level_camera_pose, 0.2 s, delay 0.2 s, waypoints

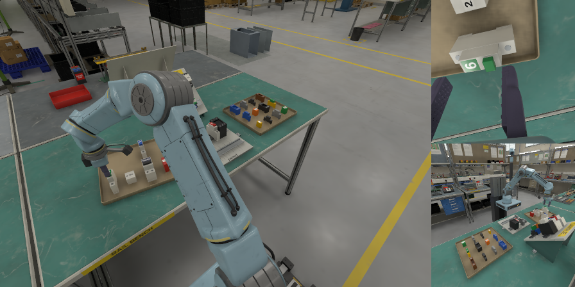R -373 545 473, 0 100 0, 44 0 -90, 54. Base. Camera 653, 0 66 75, 100 0 0
R407636368500600500544500410054 B500500500

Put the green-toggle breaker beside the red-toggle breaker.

R407645368500600500544500410054 B500501500
